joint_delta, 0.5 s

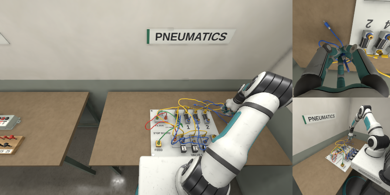R joints 43 51 83 0 42 -81, 527 -430 147, 5 -5 -100, 78 62 0, 8, tips 0 -8 142, 10 -3 144, 10 10 143, -9 10 143, -9 -3 145. Torso joints 842. Base. Camera 20 184 933, 64 0 -77, 0 -100 0

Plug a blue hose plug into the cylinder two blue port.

R521368746909348316528t500528474i459511455m469470457r531471457l543508453 B500500500
